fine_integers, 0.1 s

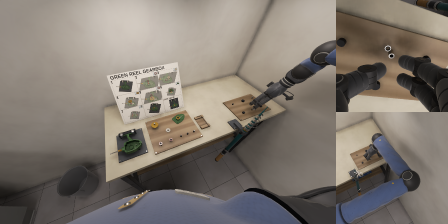R 646 -600 62, 14 23 -96, -55 83 12, 16, tips 0 -20 176, 15 19 178, -15 19 178. Base. Camera 133 -11 591, 66 -1 -76, -2 -100 -1
64619,-59970,6222,-8198,28127,2721,1616,0,-1999,17626,1517,1878,17811,-1517,1856,17763,0,0,0

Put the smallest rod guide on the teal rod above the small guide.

64554,-59965,6025,-8180,28080,2637,1627,0,-1962,17588,1517,1872,17816,-1517,1829,17766,1,-6,1
